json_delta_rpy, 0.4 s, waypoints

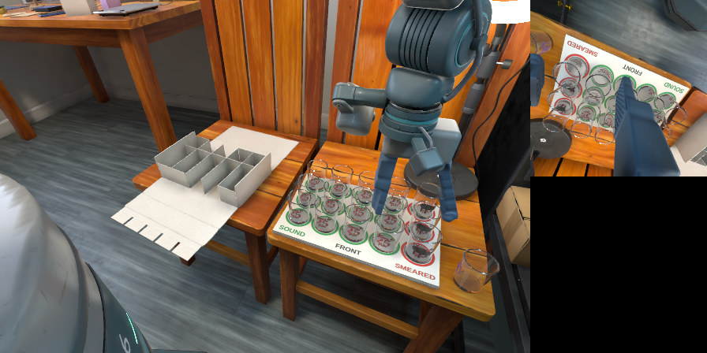R 547 79 574, -4 0 -100, -69 72 2, 81. Base. Camera 249 -139 901, 31 72 -62, 90 -44 -7

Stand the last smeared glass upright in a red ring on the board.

{"arm": {"position": {"x": -59.1, "y": 3.5, "z": 14.4}, "rotation": {"roll": -0.2, "pitch": -2.1, "yaw": -6.9}, "grip": 1.00}, "base": {"forward": 0.1, "left": -0.2, "turn_left": 0.0}}
